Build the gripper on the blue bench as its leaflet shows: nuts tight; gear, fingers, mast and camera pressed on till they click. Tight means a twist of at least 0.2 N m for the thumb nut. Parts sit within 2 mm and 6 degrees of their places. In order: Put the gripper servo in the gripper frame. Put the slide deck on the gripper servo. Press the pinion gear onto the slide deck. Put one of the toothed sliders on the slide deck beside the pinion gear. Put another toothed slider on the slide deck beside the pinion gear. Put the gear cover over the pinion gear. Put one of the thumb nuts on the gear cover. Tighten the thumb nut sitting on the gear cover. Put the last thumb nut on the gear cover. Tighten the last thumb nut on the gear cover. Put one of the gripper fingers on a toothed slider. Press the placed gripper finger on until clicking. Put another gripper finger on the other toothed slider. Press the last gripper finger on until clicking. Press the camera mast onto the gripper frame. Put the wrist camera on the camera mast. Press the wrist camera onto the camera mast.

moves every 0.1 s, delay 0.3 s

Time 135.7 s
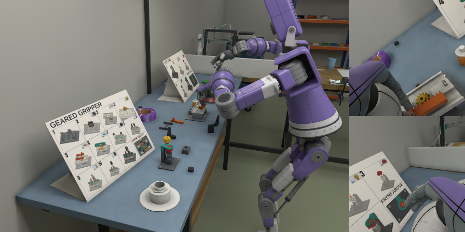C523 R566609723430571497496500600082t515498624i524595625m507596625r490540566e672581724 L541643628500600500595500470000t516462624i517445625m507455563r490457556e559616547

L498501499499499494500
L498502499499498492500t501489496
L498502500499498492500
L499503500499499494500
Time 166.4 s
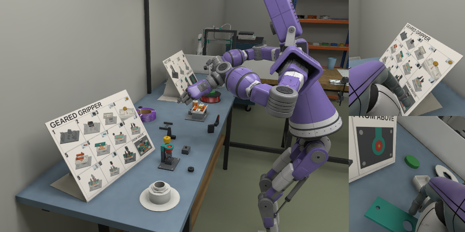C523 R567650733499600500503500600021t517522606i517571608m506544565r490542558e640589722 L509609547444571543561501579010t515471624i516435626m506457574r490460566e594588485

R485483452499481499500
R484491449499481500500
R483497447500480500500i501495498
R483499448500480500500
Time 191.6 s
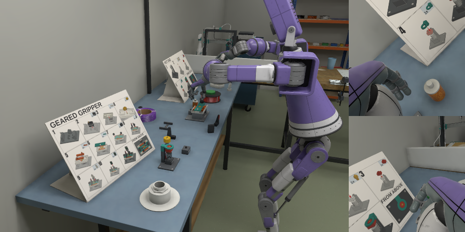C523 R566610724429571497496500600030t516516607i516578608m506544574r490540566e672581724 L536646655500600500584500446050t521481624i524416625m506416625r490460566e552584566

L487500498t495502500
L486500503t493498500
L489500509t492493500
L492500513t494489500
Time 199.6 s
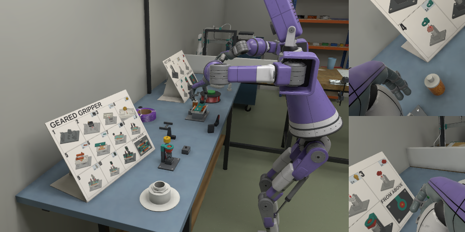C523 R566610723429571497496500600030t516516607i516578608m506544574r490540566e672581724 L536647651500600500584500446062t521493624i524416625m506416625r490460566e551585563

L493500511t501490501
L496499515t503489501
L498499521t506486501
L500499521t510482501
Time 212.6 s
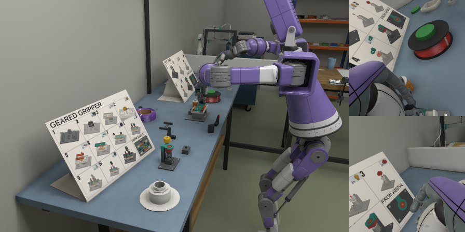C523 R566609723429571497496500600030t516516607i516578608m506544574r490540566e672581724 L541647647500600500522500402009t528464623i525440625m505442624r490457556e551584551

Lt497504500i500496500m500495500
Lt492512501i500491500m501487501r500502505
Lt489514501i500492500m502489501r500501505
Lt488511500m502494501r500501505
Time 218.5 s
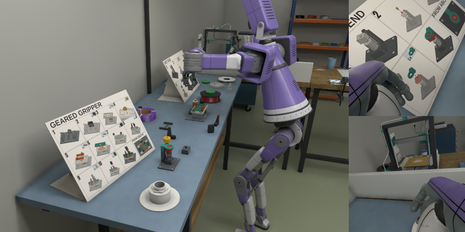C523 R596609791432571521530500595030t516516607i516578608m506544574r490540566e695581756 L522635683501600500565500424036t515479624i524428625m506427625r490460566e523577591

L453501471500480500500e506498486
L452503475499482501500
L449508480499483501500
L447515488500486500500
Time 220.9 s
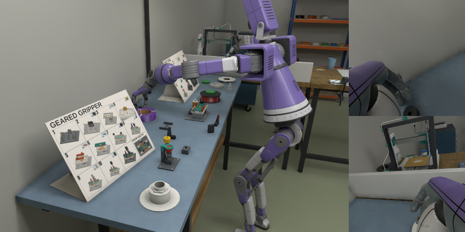C523 R596609790432571521530500595030t516516607i516578608m506544574r490540566e695582756 L447661662500600500599500484036t515479624i524428625m506427625r490460566e521590605

hold
Lt500496500i500505500m500505500
hold
Lt500496500i500505500m500505500
Lt500497500i500505500m500505500
Lt499497500i500505500m500505500
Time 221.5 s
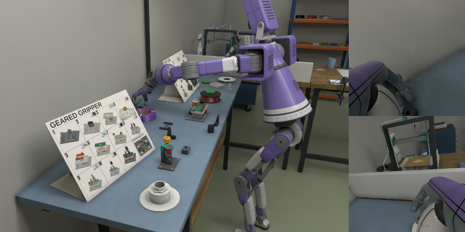C523 R596609790432571521530500595030t516516607i516578608m506544574r490540566e695582756 L447662662500600500599500484032t515477624i524431625m506430625r490460566e521591605

Lt499497500i500505500m500505500
Lt500496500i500505500m500505500
Lt500501500i500505500m500501500
Lt500499500i500501500m500501500
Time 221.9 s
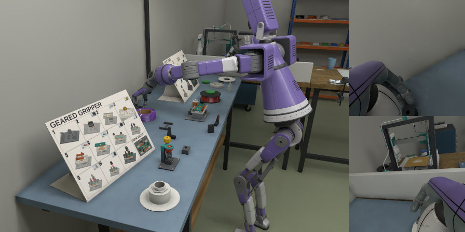C523 R596609790432571521530500595030t516516607i516578608m506544574r490540566e695582756 L447662662500600500599500484021t515473624i524437625m506436625r490460566e521591605

Lt501492498i499502499m500503498r500500499
Lt502484496i499504498m500506497r500500497
Lt501487497
Li499506498r500500497
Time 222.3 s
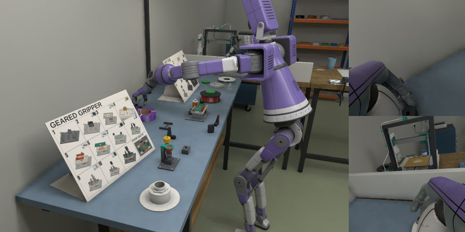C523 R596609790432571521530500595030t516516607i516578608m506544574r490540566e695582756 L447662662500600500599500484020t515474625i524440626m506438625r490460566e521591605

Lm499507498r500500497
hold
Lr500500497
hold
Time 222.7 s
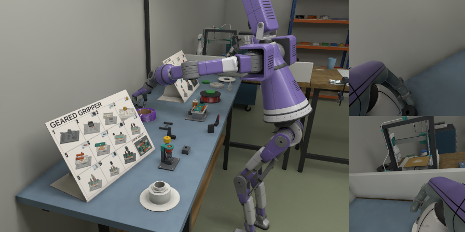C523 R596609790432571521530500595030t516516607i516578608m506544574r490540566e695582756 L447662662500600500599500484017t515471624i524440625m507438625r490460562e521591605

L500498500r500499497
L500496500
L500489500
L500479499r500499499
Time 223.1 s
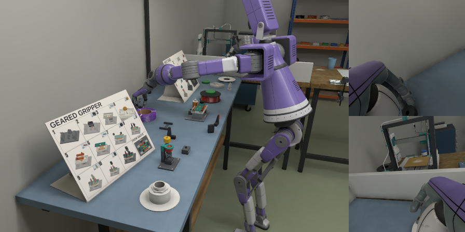C523 R596609790432571521530500595030t516516607i516578608m506544574r490540566e695582756 L447662662500600500599500484017t515471624i524440625m506439625r490459559e521591605

L502470494500499500500e500483488
L505462486e501477479
L508458477500499499500t501487496r500499499e505479468
L511458469e508483461
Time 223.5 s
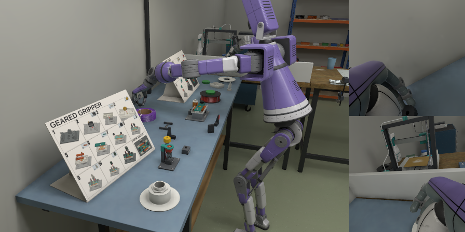C523 R595609791432571521530500595030t516516607i516578608m506544574r490540566e695582756 L447655662500600500599500484017t515471624i524440625m506439625r490458557e521589604

L512457464500499499500t501485496i499507498m500508497e511484459
L513458463t501483495m500509496e514486460
L511462468500499500500
L508473477t501484495
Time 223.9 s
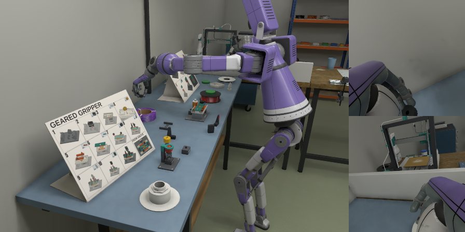C523 R595610790432571521530500596030t516516607i516578608m506544574r490540566e695581756 L451638651500600500599500486016t515471624i524440625m506439625r490457556e523580591

L504484486
L502493494
hold
hold
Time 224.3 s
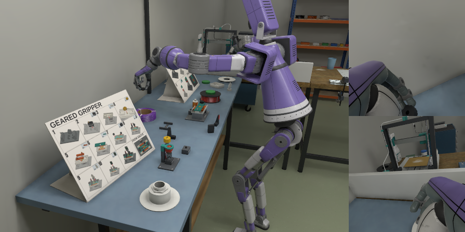C523 R596609790432571521530500595030t516516607i516578608m506544574r490540566e696581756 L456624639499600500599501487016t515471624i524441625m506439625r490457556e528576577

hold
B499499501
B498496503
B496492506
B493487509
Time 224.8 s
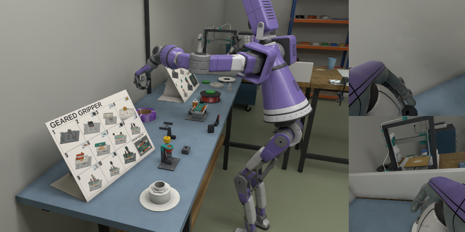C523 R596609790432571521530500595030t516516607i516578608m506544574r490540566e695581756 L456623638500600500599500487016t515471624i524441625m506439625r490457556e529575576

B491483512
B489479514
B487475517
B486472519
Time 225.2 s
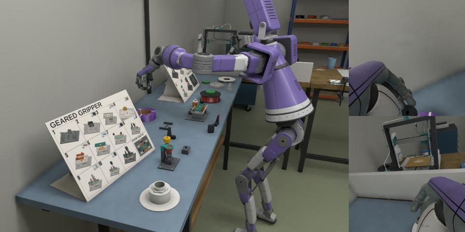C523 R596609791432571520528500596030t516516607i516578608m506544574r490540566e697581758 L460623636500600500599500489016t515471624i524441625m506439625r490457556e533575576

B484469522
B483467523
B482464524
B482462525
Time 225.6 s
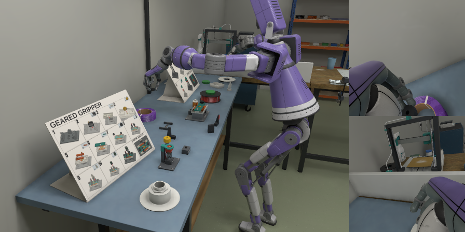C523 R600609794431571516523500597030t516516607i516578608m506544574r490540566e701581766 L472623632500600500600500494016t515471624i524441625m506439625r490457556e547575576

B481462526
B481461527
B481462526
B481462527
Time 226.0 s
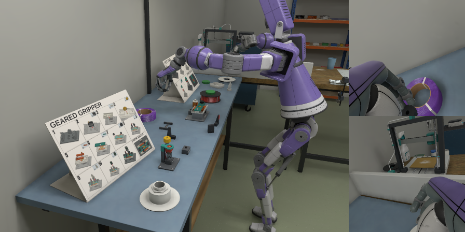C523 R604609799430571511515500599030t516516607i516578608m506544574r490540566e707581778 L488623628500600500600500502016t515471624i524441625m506439625r490457556e567575577

B482463526
B483465524
B483467522
B484469521
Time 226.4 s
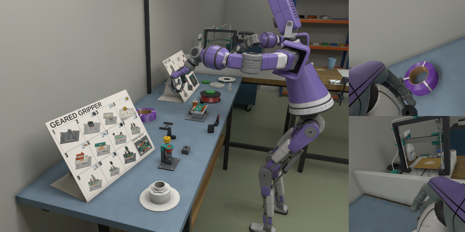C523 R608609804429571505507500600030t516516607i516578608m506544574r490540566e713581791 L507623624500600500600500510016t515471624i524441625m506439625r490457556e589575580

B486471520
B488475517
B489479515
B491484512
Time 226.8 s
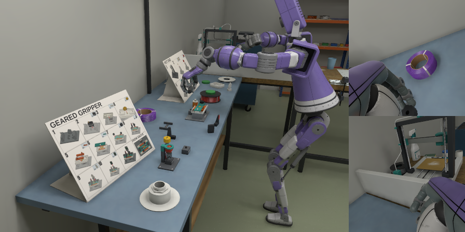C523 R611609809429571500501500600030t516516607i516578608m506544574r490540566e717581804 L522623622500600500599500516016t515471624i524441625m506439625r490457556e608575584

B493487509
B496491505
B498496503
hold
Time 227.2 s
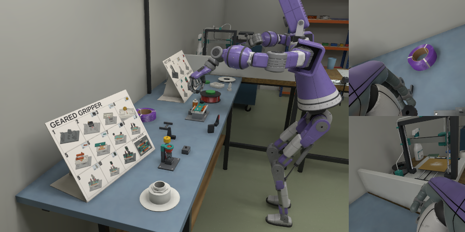C523 R613609812429571497497500600030t516516607i516578608m506544574r490540566e719581812 L532623622500600500598500520016t515471624i524441625m506439625r490457556e620575587

hold
hold
hold
L500508502
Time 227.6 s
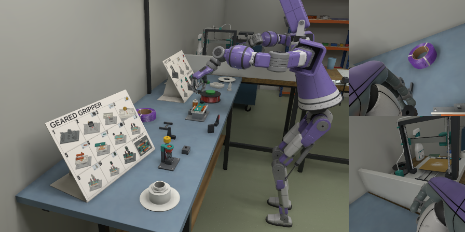C523 R613609813429571497496500600030t516516607i516578608m506544574r490540566e719581814 L533623622500600500598500521016t515471624i524441625m506439625r490457556e623575588

L499518501
L499529501
L499535501
L500533501
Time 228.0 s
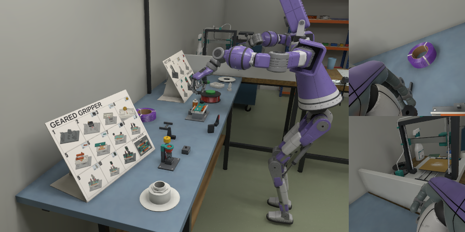C523 R613609813429571497496500600030t516516607i516578608m506544574r490540566e719581813 L533625622500600500598500521016t515471624i524441625m506439625r490457556e623576588

L500525501
L500517500
L500511499
L500505500
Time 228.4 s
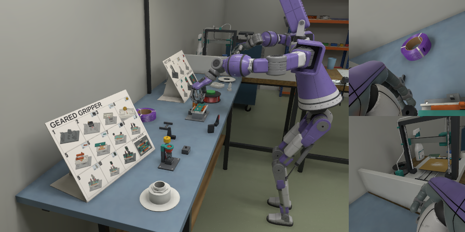C523 R613609813429571497496500600030t516516607i516578608m506544574r490540566e719581813 L533638622500600500598500521016t515471624i524441625m506439625r490457556e622580589

hold
hold
hold
L499501500499500500500
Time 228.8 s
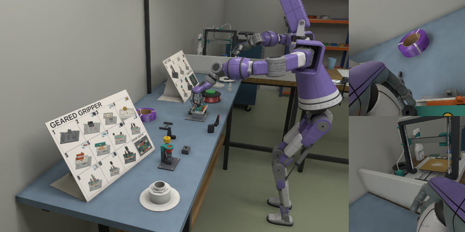C523 R613609813429571497496500600030t516516607i516578608m506544574r490540566e719581813 L533643623500600500598500521016t515471624i524441625m506439625r490457556e621581589

L499503500499500501500
L499504500499500501500
L500503500
L500502500
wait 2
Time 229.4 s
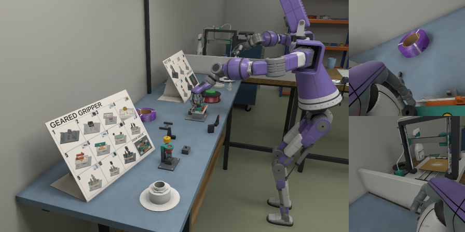C523 R613609813429571497496500600030t516516607i516578608m506544574r490540566e719581813 L533644623499600499598501521016t515471624i524441625m506439625r490457556e621582590

hold
L500501500
L500502500
L500503500500500501500
L500504500500501501500
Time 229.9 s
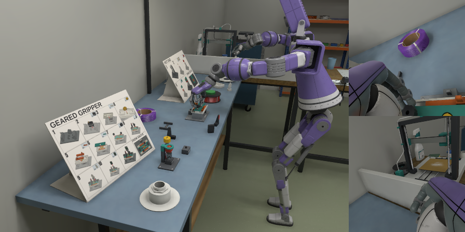C523 R613609813429571497496500600030t516516607i516578608m506544574r490540566e719581813 L533644623499600499598501521016t515471624i524441625m506439625r490457556e621582590

L500505500499503500500
L500504499499506500500
L500502500500512500500
L500502500501517500500t500484495i498507497e505497495
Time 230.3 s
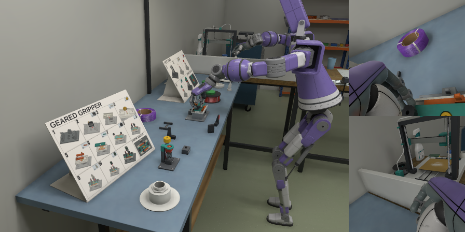C523 R613609813429571497496500600030t516516607i516578608m506544574r490540566e719581813 L533646623498600498598502520016t515471624i524441625m506439625r490457556e621582589

L500502500500519500500
L500501500500519500500
L500501500500520500500
L500501500500520500500
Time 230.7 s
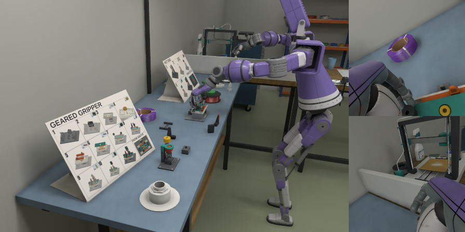C523 R613609813429571497496500600030t516516607i516578608m506544574r490540566e719581813 L533646623498600499600502501016t515471624i523441625m506439625r490457556e622582588

L500501500500520500500
L500501500501519500500
L500501500501515500500
L499501500500510500500
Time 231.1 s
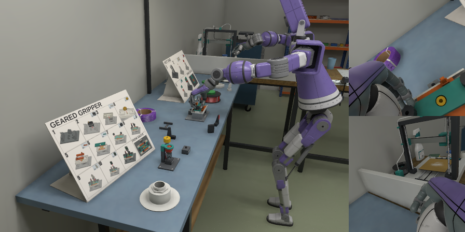C523 R613609813429571497496500600030t516516607i516578608m506544574r490540566e719581813 L533646623498600499596502472016t515471624i523441625m506439625r490457556e624582587

L499501501500505500500
L499501500500502500500
hold
hold
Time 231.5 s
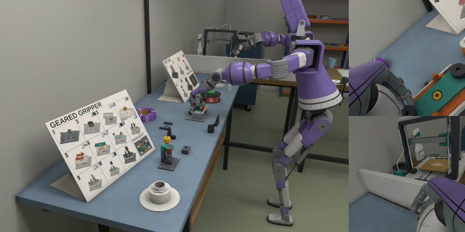C523 R613609813429571497496500600030t516516607i516578608m506544574r490540566e719581813 L533646623497600500589502454016t515471624i523441625m506439625r490457556e623584587

Lt500487497i500505499m500506498
Lt500496499i500502499m500502499
Lt500501500i500499500m500499500
Lt500501500i499498500m500499500
Lt500501500i499498500m500498500
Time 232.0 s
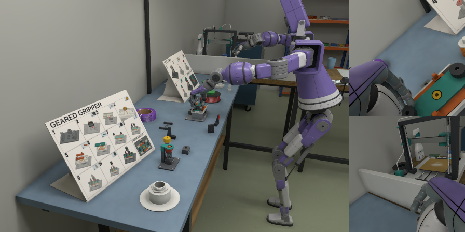C523 R613609813429571497496500600030t516516607i516578608m506544574r490540566e719581813 L533646623497600500588502453016t515471624i523441625m506439625r490457556e623584587

Lt500502500i500497500m500497500
Lt500505500i500493500m500493500r500501502
Lt500511500i501487501m500488500r500501505
Lt500514500i500483501m500484500r500503506
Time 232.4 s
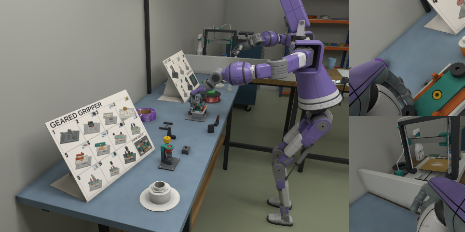C523 R613609813429571497496500600030t516516607i516578608m506544574r490540566e719581813 L533646623497600500588502453021t515474624i523439625m506437625r490457556e623584588

Lt500512500i500485500m500485500r500502506
Lr500501505
Li500496500
Lr500500502
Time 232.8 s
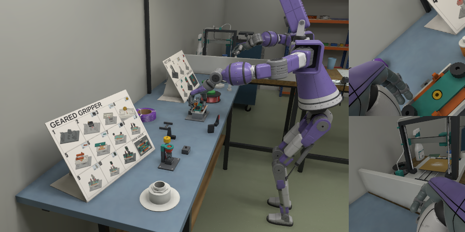C523 R613609813429571497496500600030t516516607i516578608m506544574r490540566e719581813 L532646623497600500588502453044t515484624i524425626m506425625r490459560e623584588

hold
hold
Lt500499500
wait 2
L501500500500499500500
L500500500500496500500
L498500500500493500500
L496500500500488499500
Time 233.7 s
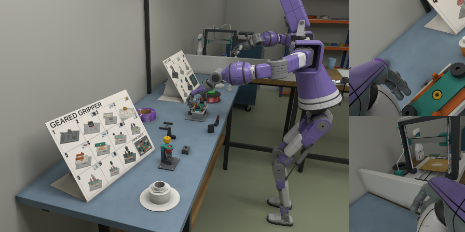C523 R613609813429571497496500600030t516516607i516578608m506544574r490540566e719581813 L532646623497600500588502453060t515491624i523416626m506416625r490460566e623584588

L495500499500483499500
L495500499500481500500
L495499499500481500500e496494504
L495499498500480499500
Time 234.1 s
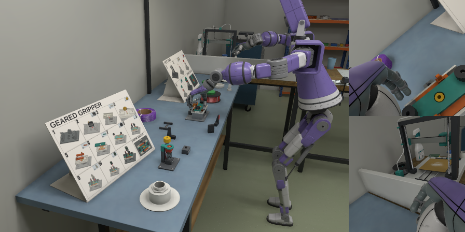C523 R613609813429571497496500600030t516516607i516578608m506544574r490540566e719581813 L532646623498600500593502463060t515491624i523416626m506416625r490460566e623583588

L495499499500480499500
L495500499500481500500
L495499499500481500500
L496500499500485500500
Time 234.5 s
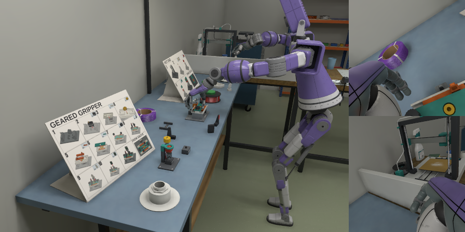C523 R613609813429571497496500600030t516516607i516578608m506544574r490540566e719581813 L530646622499600499600501491060t515491624i523416626m506416625r490460566e621581590

L497500499500491500500
L497500494500496500500
L495500490t502498500
L491500489t501496500
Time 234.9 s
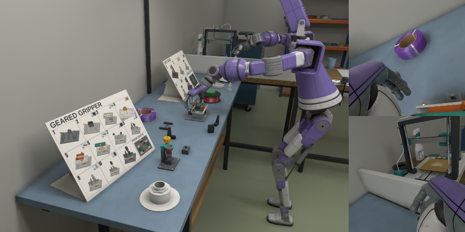C523 R613609813429571497496500600030t516516607i516578608m506544574r490540566e719581813 L528646621500600499598500517061t514492624i523416626m506416625r490460566e618581593

L488500492
L486500498500500500500t500491501
L486500505t502489501
L490500512t505488501
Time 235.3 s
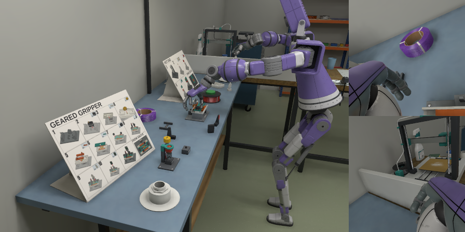C523 R613609813429571497496500600030t516516607i516578608m506544574r490540566e719581813 L526646618500600500598500521067t516497624i523416626m506416625r490460566e618582593

L494500516t508490501
L500500517t511494501
L506500517t515499501e500496500
L512501510t512506500e504495494
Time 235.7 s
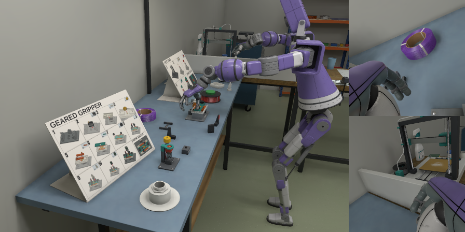C523 R613609812429571497496500600030t516516607i516578608m506544574r490540566e719581813 L521646618500600499598500521059t507490624i523416626m506416625r490460566e614582597

L515501502t504508500
L512500495t497507500
L508500490t494505500
L504501488t493504500
